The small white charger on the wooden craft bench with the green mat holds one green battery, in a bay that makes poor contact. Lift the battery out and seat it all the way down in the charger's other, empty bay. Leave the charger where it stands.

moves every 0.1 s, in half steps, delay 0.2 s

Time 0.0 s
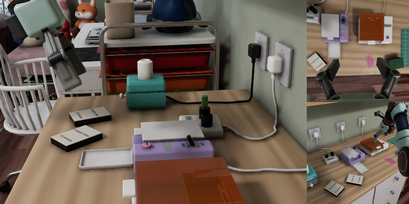C519 R471543395540591496511491401096e388516437

hold
R507500512
R519502529502498498500
R531506550504494496500
R541508564504494494500
R548508575504494492500
R552510583506492492460
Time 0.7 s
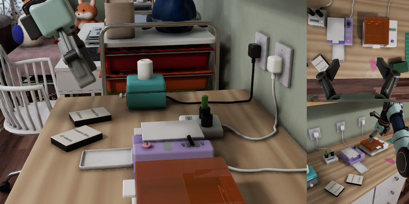C519 R476543402542591498513492401096e388516438

R554512587506492492460
R554514585504492492460
R554516585507492490460
R556516587507492490467
R556518587507492490500
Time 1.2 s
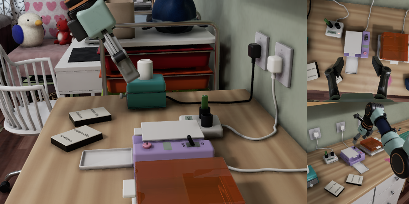C519 R490547425548588505519495402070e391515441

R556520587507490490500
R554520585507492490500
R554522587505492490500
R552522581504492492500
R544520568504494492500
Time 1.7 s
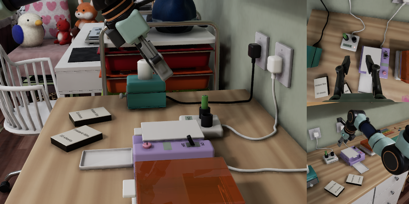C519 R505552448553583513526499403044e397514445

R537516556504494492500
R526514541504496494500
R517508525
hold
hold
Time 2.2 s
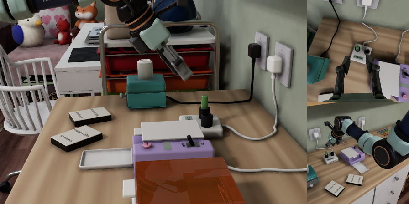C519 R515558464557580518531500405044e405511448

R500500498500498500500
hold
hold
R508512502
R524530507
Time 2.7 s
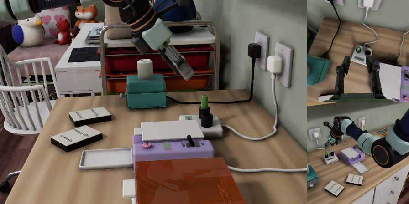C519 R515557464557580519532500405044e406511449

R540544510
R549554513500500498486
R545552512
R537544512
R526528507
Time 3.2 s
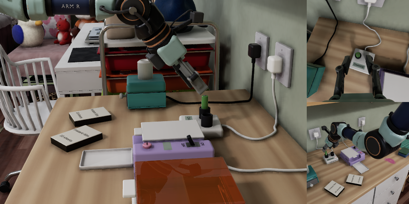C519 R524568467557580519532500405042e415507450

R514516505
R506508502
hold
hold
R500500500500500500470
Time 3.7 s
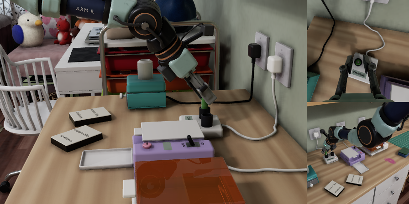C519 R529574468558579519532500405030e424501451

hold
R500500500
hold
hold
hold
hold
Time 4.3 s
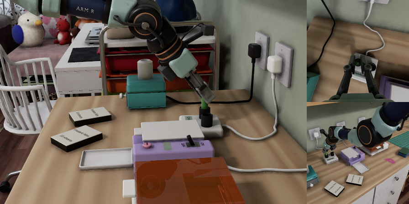C519 R529574468558579519532500405014e425501451

hold
R500496500
R500490500
R500486500
R502486500
R500484500
R500482500
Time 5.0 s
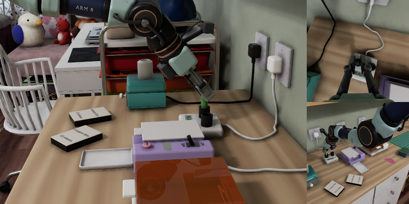C519 R529572468558579519531500405013e424501451

R500480500
R502478500
R502484500
hold
hold
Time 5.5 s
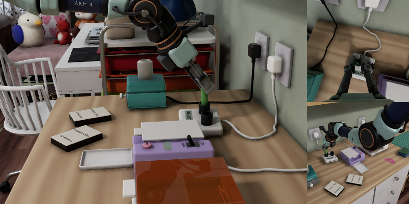C519 R529568468558579519532500405013e422502451

R500500500
hold
hold
hold
hold
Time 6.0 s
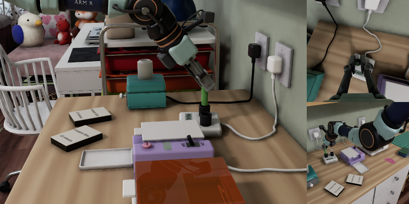C519 R529567468558579519532500405013e422502451

R499498488
R497496472
R498498458
R498506454
R498510464
